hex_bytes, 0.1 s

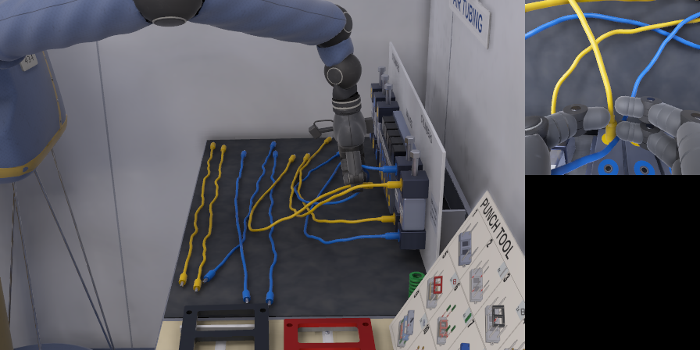R 182 728 1587, 12 99 -1, 3 0 100, 5, tips 0 -14 159, 15 12 160, -15 15 160. Base. Camera 821, -1 40 92, 100 3 0

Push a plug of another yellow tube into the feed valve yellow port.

8117FD6E3804759801DCC8007EF80280080080080080E7FF800800800
